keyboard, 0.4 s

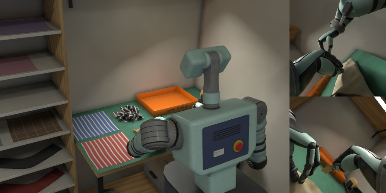R 295 900 1642, -36 74 56, -40 -67 62, 0, tips 11 34 105, 16 42 105, 3 40 106. L 267 964 1593, 58 72 38, -59 70 -40, 1, tips 13 -33 105, 18 -46 105, 3 -47 105. Base. Camera 1013, 1 44 90, 100 -2 0

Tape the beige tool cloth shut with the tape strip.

R> a12 f8 s12 L> z5 thumb 0 1 -1
